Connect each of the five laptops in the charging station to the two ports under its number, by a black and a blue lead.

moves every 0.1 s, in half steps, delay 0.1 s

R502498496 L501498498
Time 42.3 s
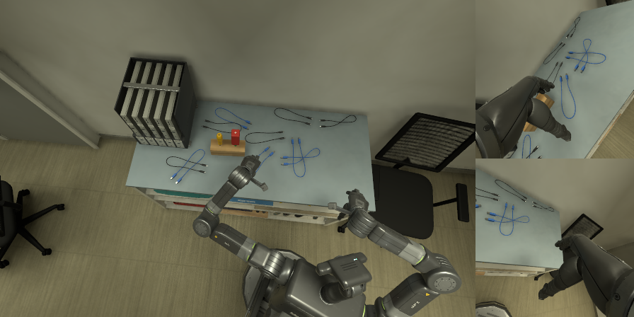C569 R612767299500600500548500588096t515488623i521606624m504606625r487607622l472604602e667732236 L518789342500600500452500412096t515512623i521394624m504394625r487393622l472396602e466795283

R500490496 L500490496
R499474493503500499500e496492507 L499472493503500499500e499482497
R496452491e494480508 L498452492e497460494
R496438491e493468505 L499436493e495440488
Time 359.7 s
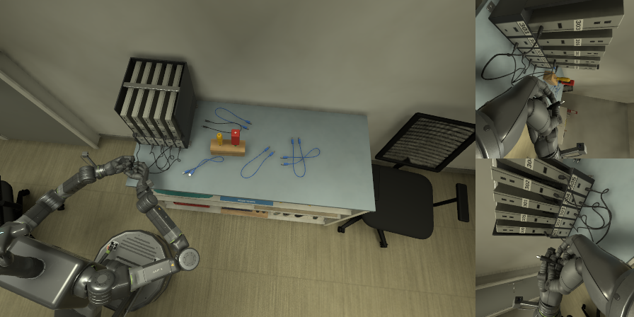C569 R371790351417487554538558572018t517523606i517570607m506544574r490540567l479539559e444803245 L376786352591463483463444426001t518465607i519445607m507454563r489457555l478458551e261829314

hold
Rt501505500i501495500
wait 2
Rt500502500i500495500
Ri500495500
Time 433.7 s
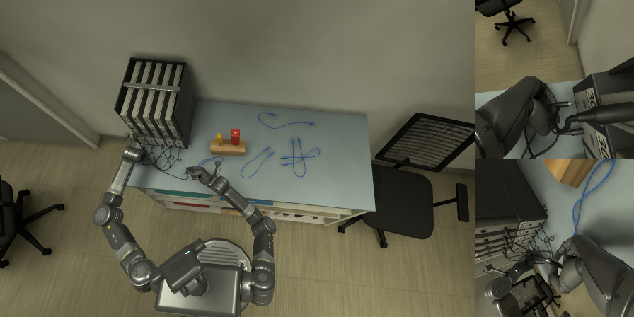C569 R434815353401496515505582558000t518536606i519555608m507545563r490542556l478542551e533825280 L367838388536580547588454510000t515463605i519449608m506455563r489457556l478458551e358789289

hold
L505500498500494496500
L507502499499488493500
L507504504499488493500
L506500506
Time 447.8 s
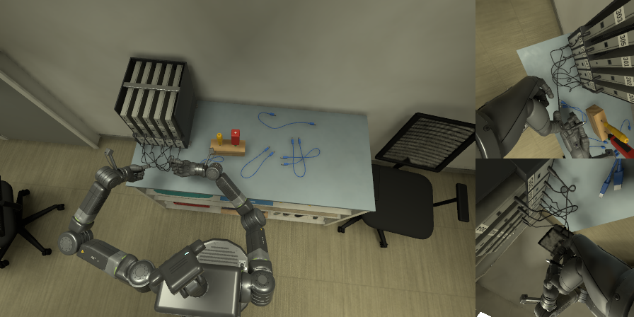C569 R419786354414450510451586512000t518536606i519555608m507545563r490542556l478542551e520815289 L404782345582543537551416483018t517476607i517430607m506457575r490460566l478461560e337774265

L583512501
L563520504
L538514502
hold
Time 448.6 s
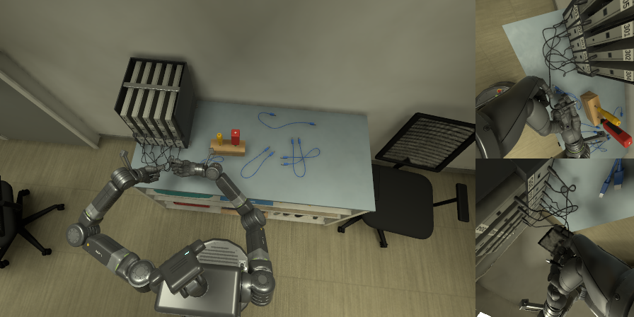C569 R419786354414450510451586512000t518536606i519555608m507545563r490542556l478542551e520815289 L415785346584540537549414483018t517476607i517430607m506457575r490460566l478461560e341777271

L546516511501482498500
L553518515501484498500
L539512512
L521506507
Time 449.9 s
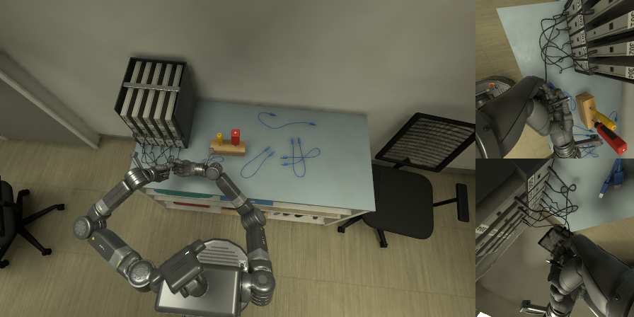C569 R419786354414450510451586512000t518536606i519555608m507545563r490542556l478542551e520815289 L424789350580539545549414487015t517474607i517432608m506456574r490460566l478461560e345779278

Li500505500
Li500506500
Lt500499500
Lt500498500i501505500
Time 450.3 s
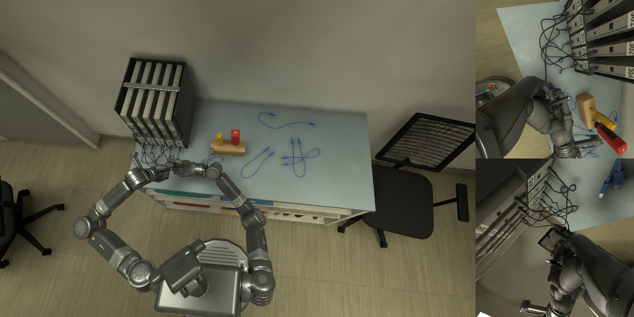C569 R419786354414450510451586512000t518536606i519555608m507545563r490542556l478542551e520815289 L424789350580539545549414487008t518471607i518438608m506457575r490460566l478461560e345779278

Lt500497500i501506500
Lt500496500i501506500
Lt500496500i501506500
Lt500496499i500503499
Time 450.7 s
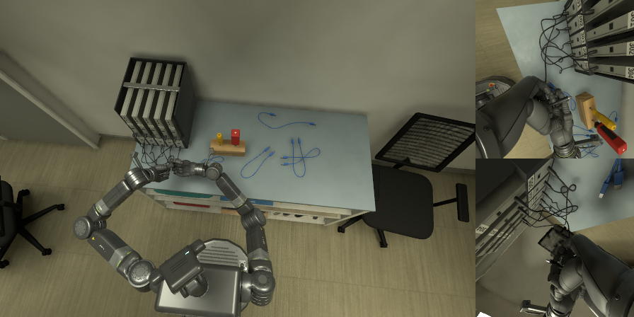C569 R419786354414450510451586512000t518536606i519555608m507545563r490542556l478542551e520815289 L424789350580539545549414487001t518466607i519444609m506457575r490460566l478461560e345779278

Li500500499
Lt500497500
Lt500497500
Lt500497500
Lt500496500
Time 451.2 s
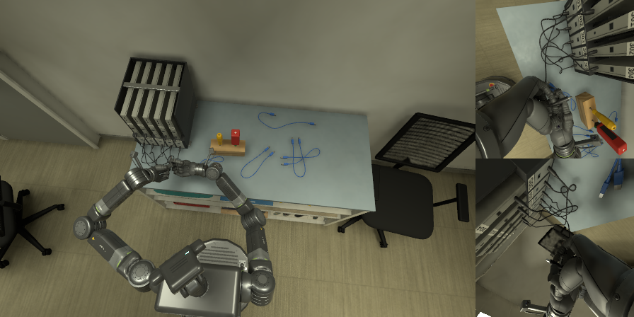C569 R419786354414450510451586512000t518536606i519555608m507545563r490542556l478542551e520815289 L424789350580539545549414487000t518463606i519443608m506457575r490460566l478461560e345779278

Lt500499499i500503499m500500499
Lt500495496i501507496m500500497r500500498l501500498
Lt501490494i502511494r500500497
Lt501489493i502511493m500500497l501499497
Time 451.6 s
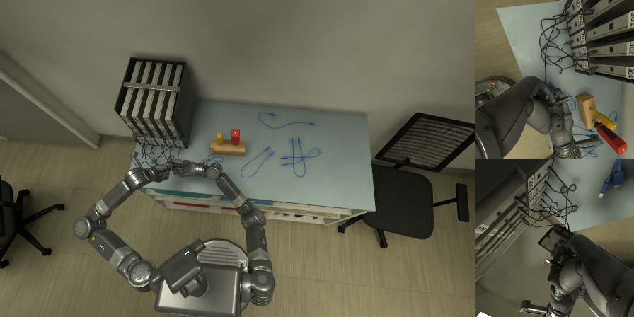C569 R419786354414450510451586512000t518536606i519555608m507545563r490542556l478542551e520815289 L424789350580539545549414487000t518461606i519445607m506457572r490460564l479461558e345779278

Lm500500497r500500497
Lt501490494i501511494m500500497r500500497l501500497
Li497510494m500500497l500500498
Lm500500497r500500497l500500498
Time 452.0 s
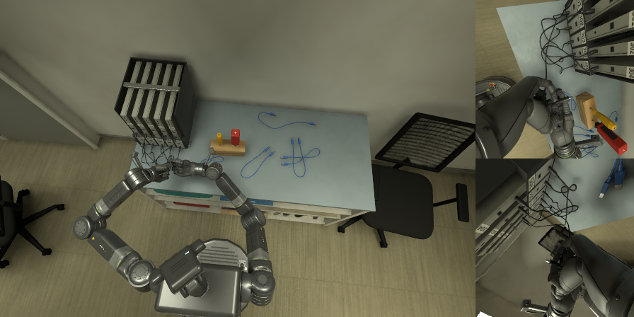C569 R419786354414450510451586512000t518535606i519555608m507545563r490542556l478542551e520815289 L424789350580539545549414487000t518461605i521445607m506456569r490460561l479460555e345779278

Lm500500497l500500498
hold
Lm500500497r500499497l500499498
R502500496
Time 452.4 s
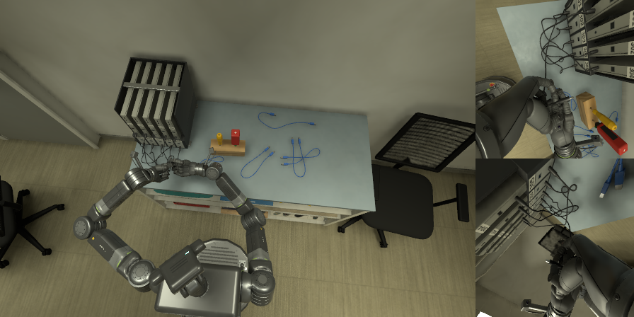C569 R419786354414450510451586513000t517535607i519555608m507545563r490542556l478542551e520815289 L424789350580539545549414488000t519461605i525446607m506456565r490459557l478459552e345779278

hold
Lm500499498r500499499l500499498
hold
hold
Lr499498499
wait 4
Rt502511494i502489493r500501500
Rt501505497i501495497
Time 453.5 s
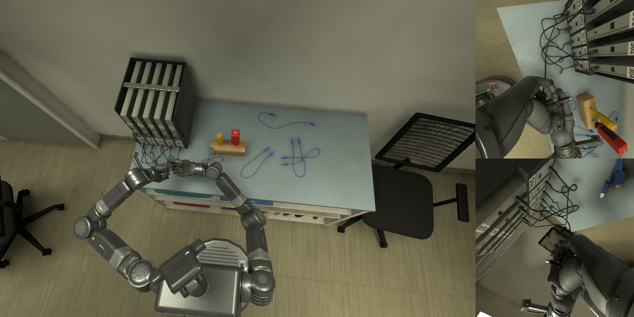C569 R419786355414450510451586513000t517535607i519555608m507545563r490542556l478542551e520815289 L424789350580539545549414488000t519461605i525446607m506455563r489457556l478458551e345779278

Rt500499500i499500500r500499500e507496504
Ri499501500r500499500
Rt500499500i500502500
Rt500498500i500503500
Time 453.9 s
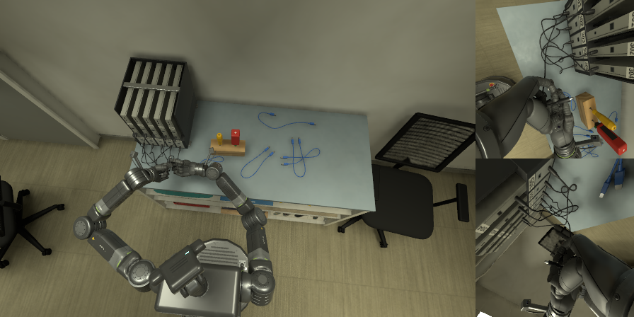C569 R419786354414450510451586512002t518533608i519555608m507545563r490542556l478542551e521814290 L423789350580539545549414487000t519461605i525446607m506455563r489457556l478458551e345779278

Rt500497500i499505500
Rt499492499i498510500m500499505r500500503l500499504
Rt499492498m500498507r500499503l500499503
Rt500493498i499508499m500498508r500499507l501498506
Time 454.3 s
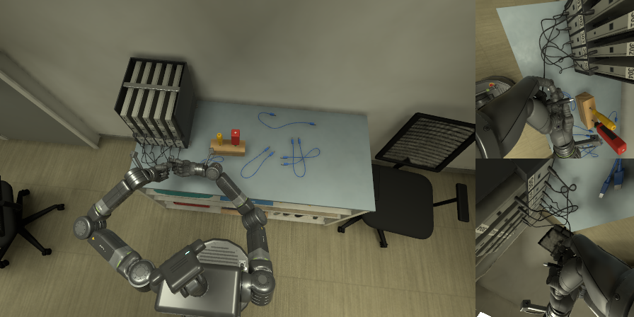C569 R419786354414450510451586512011t517527607i518562608m507544566r490542558l478541553e521814289 L423789350580539545549414487000t518461605i525446607m506455563r489457556l478458551e345779278

Rt500497499m499500506l500500503
Rt500501500i499504499l500500503
Rt500504500m500501502r500500502l500500502e506492506
R506500497t501505500i500501501r500500502
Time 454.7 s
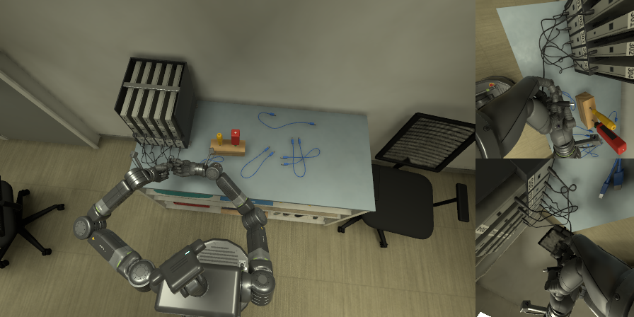C569 R419786354414450510451586512018t517523606i517568607m506543573r490541563l478540557e521814290 L424789350580539545549414487000t517460605i525447607m506455563r489457556l478458551e345779278

R511502497m500500501
R525512495t501503500i500499501r500500502l500500501 L496494500
R540520492498500499500t500502500i500498500 L486490501
R555532491498502483500i500497500 L466494509499500511500
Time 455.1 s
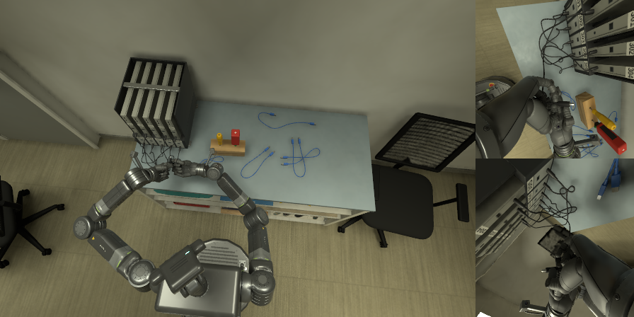C569 R423789354414450510451587512013t518528606i517568608m506543574r490541566l478540559e525815289 L422788350580539545549414487000t517460605i525447607m506455563r489457556l478458551e345779277

R558538490497502462500i500498500l501499501 L448506522498502526500
R548536494497504446500 L431522536496502541500
R537534495495504438500t500499500e547426534 L423538547494500554500
R524524497495506445500e527426535 L421548551495500561500
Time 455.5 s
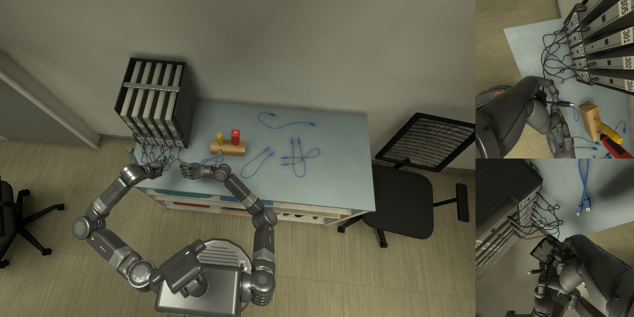C569 R431797353403478513480597510012t517528606i517566608m506543574r490541566l479539560e537808292 L410793357570558543567427489000t517460605i525447607m506455563r489457556l478458551e346777279

R517516498496504457500 L425552551495500561500
R511510497498502474500 L433550553495500556500
L445544557497500548500
R502498496500500496500 L464534563499500536500
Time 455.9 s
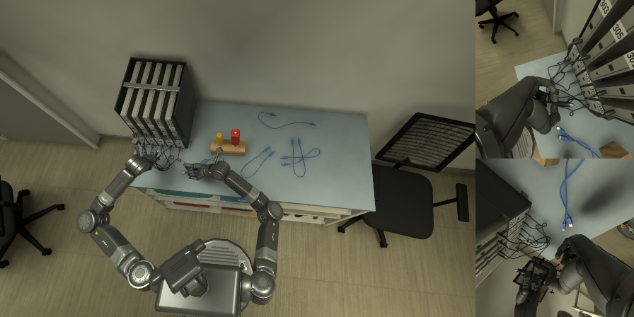C569 R433801353401499516500600509012t518528606i517566608m506543574r490541566l479539560e538800295 L397802366547578540587452490000t517460605i525447607m506455563r489457556l478458551e351777286

L483524566500500521500
R501496498 L498514563e538496539
L505508555501498503500
L507502542
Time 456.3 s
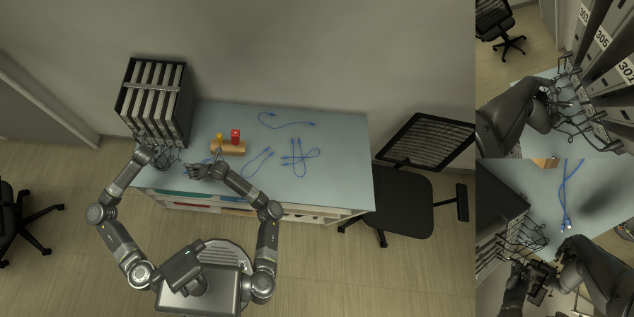C569 R433801353401500516501600509012t518528606i517566608m506543574r490541566l479539560e538800296 L393808378537584539593463490000t517460605i525447607m506455563r489457556l478458551e358777293

L506498531
L504498518502500501500
hold
hold
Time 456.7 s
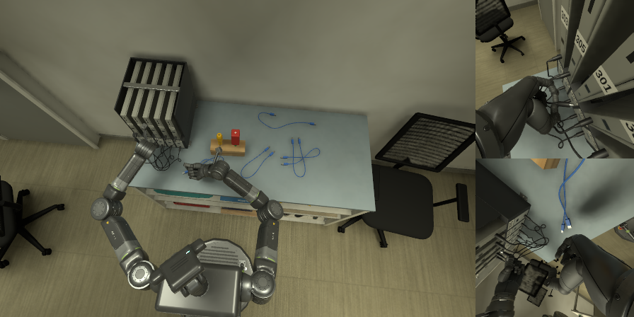C569 R433801353401500516501600509012t518528606i517566608m506543574r490541566l479539560e538800296 L393808384537584540593464491000t517460605i525447607m506455563r489457556l478458551e361777295

hold
L503498499500492496500
L504498502499486493500
L504500502498480490500
L504500502497480489500
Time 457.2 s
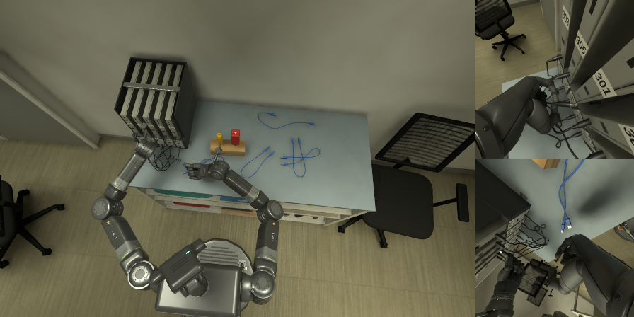C569 R433801353401500516501600509012t518528606i517566608m506543574r490541566l479539560e538800296 L393808384537583542592460498000t517460605i525447607m506455563r489457556l478458551e363777296

L504500502498480487500
L504500502499480488500
L504500502499480488500
L504500502497480489500
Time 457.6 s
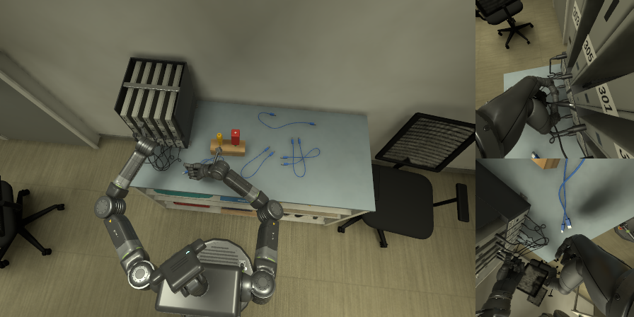C569 R433801353401500516501600509012t518528606i517566608m506543574r490541566l479539560e538800296 L394809385537580546588453510000t517460605i525447607m506455563r489457556l478458551e364778297

L504500502497480489500
L504500502499480488500
L504500502499480488500
L504500500498482490500
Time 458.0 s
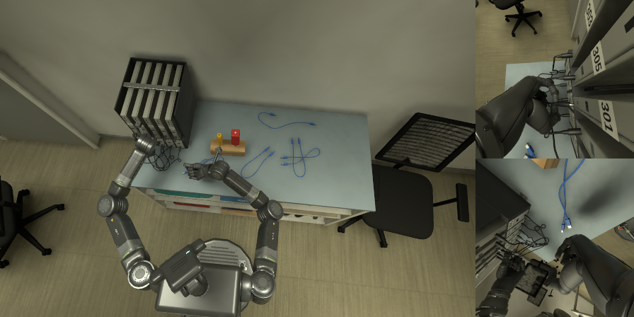C569 R433801353401500516501600509012t518528606i517566608m506543574r490541566l479539560e538800296 L394809386537578550582447522000t517460605i525447607m506455563r489457556l478458551e366778299

L504498500499488493500
hold
L501496498500498500500
hold
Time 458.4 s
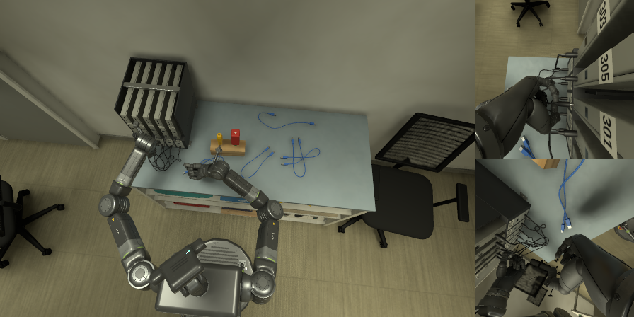C569 R433801353401500516501600509012t518528606i517566608m506543574r490541566l479539560e538800296 L395810387537577552579445527000t517460605i525447607m506455563r489457556l478458551e367779299

hold
R492490498507502508500 L500496482
R480480499515506519500 L498494465e474500481
R464468499526510532500 L496486448e462496473
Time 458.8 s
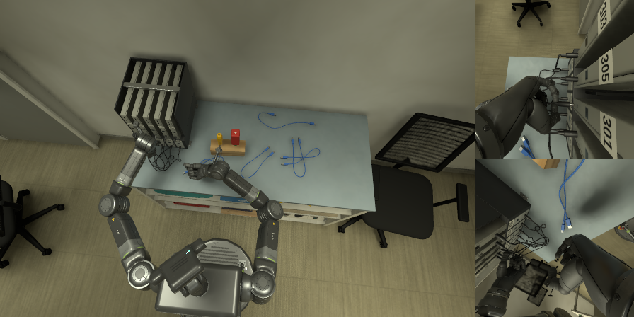C569 R432799353402494517496599513012t518528606i517566608m506543574r490541566l479539560e538802295 L394809384536578552579445527000t517460605i525447607m506455563r489457556l478458551e365779298

R454458501533514540500 L495472436501502498500
R448454499535514544500 L498454427499508488500
R450454500534514543500 L501442421497516476500
R457460500529512538500 L505434423495526463500
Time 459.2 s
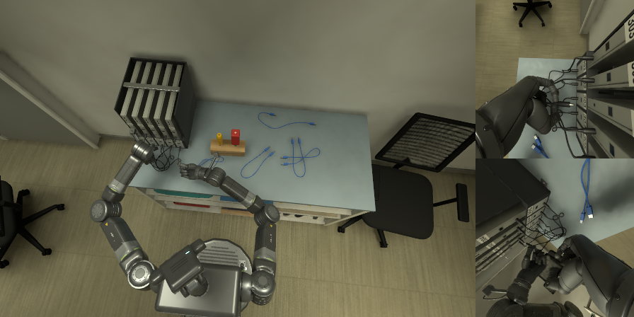C569 R422790354409465520473590535012t518528606i517566608m506543574r490541566l479539560e532811291 L394802371543575550576440524000t517460605i525447607m506455563r489457556l478458551e356778290

R470470500523510528500 L509432428494534452500
R487484500512506516500 L513434434494540447500
L517436434495540445500
L525442436495540445500
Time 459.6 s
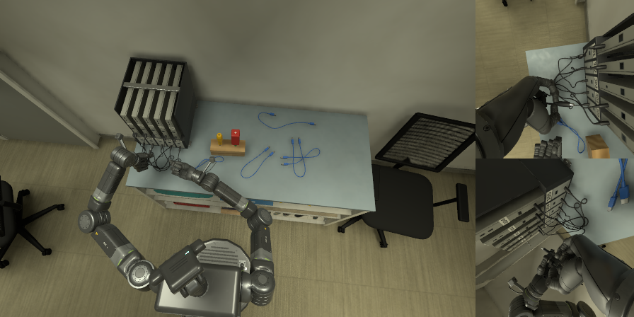C569 R418786354415451520464582545012t518528606i517566608m506543574r490541566l479539560e527816288 L396792359571560536560421512000t517460605i525447607m506455563r489457556l478458551e347777281

L537452440494538447500
R501498498 L553474456497528460500
L567498472497518476500
L568514484e506512506
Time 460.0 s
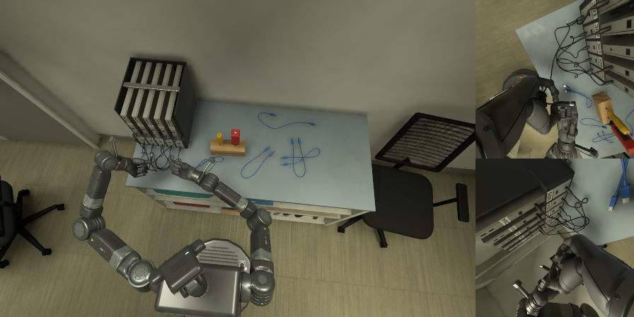C569 R418786354415451520464582545012t518528606i517566608m506543574r490541566l479539560e527816288 L405784349591537518536407505000t517460605i525447607m506455563r489457556l478458551e345780277

L556518493
L533510497501500498500
hold
L502498496
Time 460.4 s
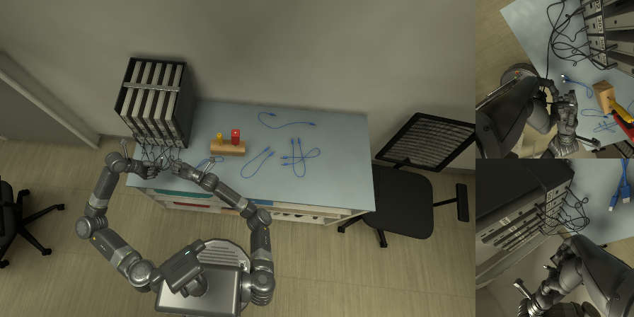C569 R419786354415451520464582545012t518528606i517566608m506543574r490541566l479539560e527815288 L414787347593534515534406504000t517460605i525447607m506455563r489457556l478458551e346781278

hold
hold
L512500499499504502500
L521504502497508505500
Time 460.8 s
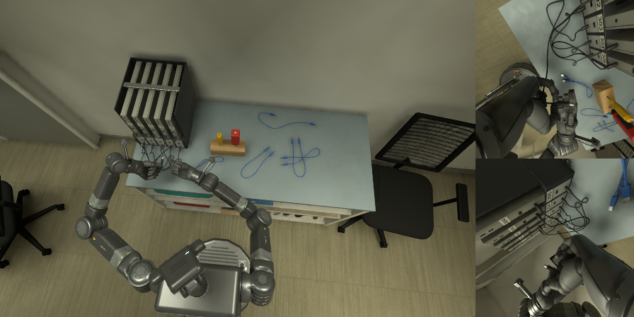C569 R418786354415451520464582545012t518528606i517566608m506543574r490541566l479539560e527815288 L414787347593534515534406504000t517460605i525447607m506455563r489457556l478458551e346781279

L529508504497512505500
L529508504497512505500
L528508503497510505500
R502496496 L524506502497508505500
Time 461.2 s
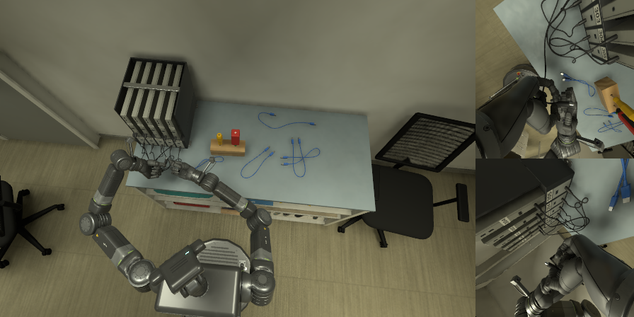C569 R418786354415451520464582545012t518528606i517566608m506543574r490541566l479539560e527815288 L418789348593537508537407504000t517460605i525447607m506455563r489457556l478458551e350782284

L522504501498508504500
L516504500498506504500
hold
hold
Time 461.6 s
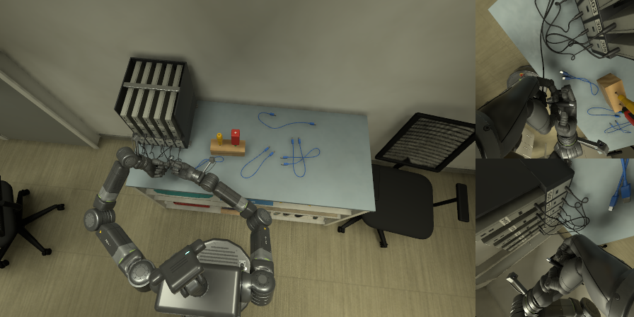C569 R418786354415451520464582545012t518528606i517566608m506543574r490541566l479539560e527815288 L422790348592539503539408503000t517460605i525447607m506455563r489457556l478458551e353782287

hold
Rt500502500i500497500
Rt500505500i501495500 L503498499
Ri501495500
Ri501495500
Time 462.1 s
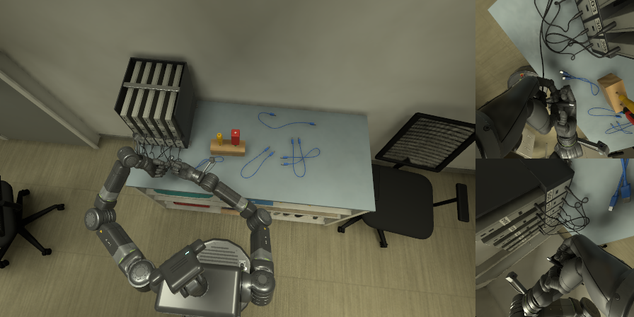C569 R418786354415451520464582545007t518531606i518563608m506543574r490541566l479539560e527815288 L422790349592540503539408504000t517460605i525447607m506455563r489457556l478458551e353782287

Ri501495500
Rt500501500i500495500 L502496496
Rt500502500i500499499
Rt500503500
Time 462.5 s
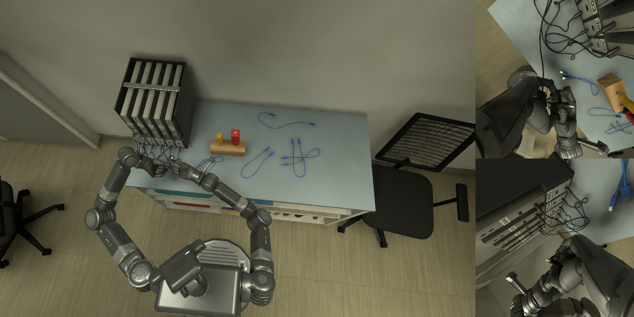C569 R418786354415451520464582545003t518533606i518558608m506543574r490541566l479539560e527815288 L422790349592539503539408503000t517460605i525447607m506455563r489457556l478458551e353782287

Rt500504500
hold
Rt500500499i500498499
Rt501504497i501494497m500500498r500500498l500501498
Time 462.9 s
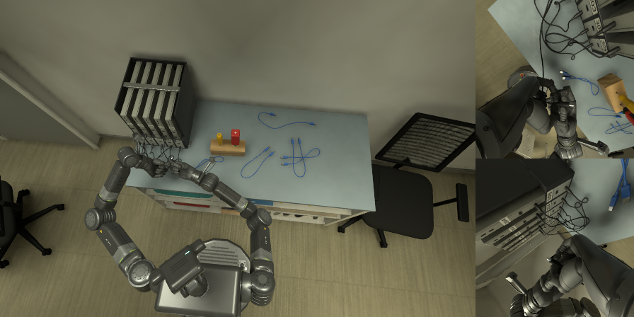C569 R418786354415451520464582545001t518536606i518559607m506543574r490541566l479539560e527815288 L422790349592539503539408504000t517460605i525447607m506455563r489457556l478458551e353782287

Rt501509495i502490495m500500497r500500497l500500497
Rt501511494i502489494m500500497l501500497
Rm500500497r500500497l501500497
Rt501510495m500500497r499500497
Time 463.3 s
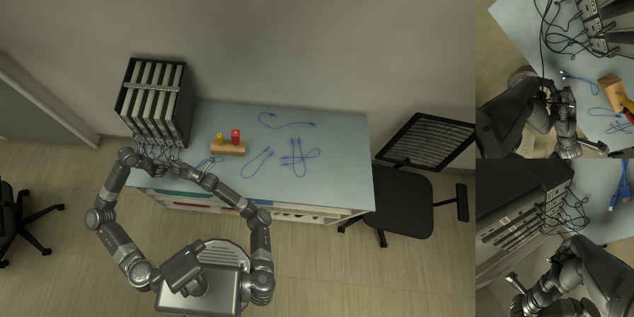C569 R418786354415451520464582545000t518537605i519557607m506544571r491540563l479539556e527815288 L422790349592539503539408503000t517460605i525447607m506455563r489457556l478458551e353782287

Ri502490495m500500497l500500498
Rm500500497r500500497l500500498
Rm500500497l500500498
hold
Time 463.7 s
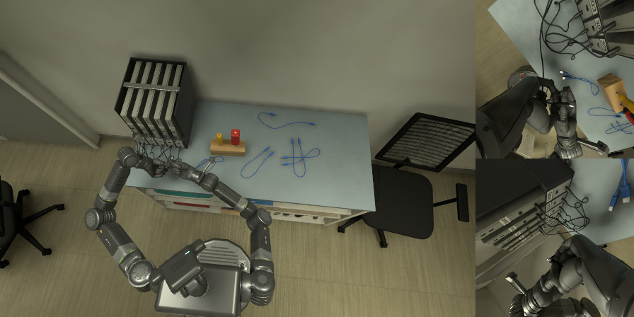C569 R418786354415451520464582545000t518537605i519557607m506544566r490540559l479539553e527815288 L422790349592540503539408503000t517460605i525447607m506455563r489457556l478458551e353782287

Rm500500497r500501497l500501498 Lt502492496i496507496r500500501l500500501
Lt501501501i494497499m500501505
Lt501510501i494488500m500500506r500501505l501502505
Rm500501499r499501499l500501499 Lt501515502i496485500m500502508r500502505l501502508
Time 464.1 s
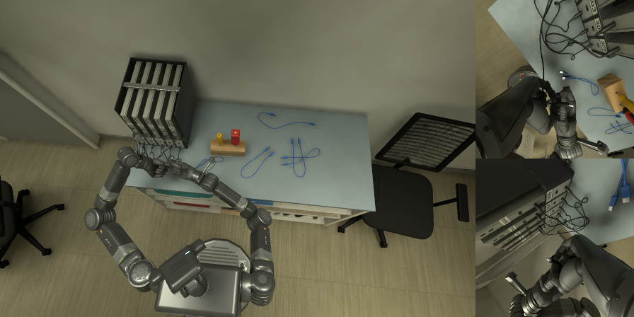C569 R418786354415451520464582545000t518537605i519557607m506544564r490541557l479540552e527816288 L422790349592539503539408503002t517465606i519439607m506456568r490458559l478460554e353782287

Lt501516501i497485500m500500509
Lt500513501i498493500m500500508r500500502
Rm500501499r500502499l500501500 Lt501509500m500499504r500500502
Li500501500m500499500
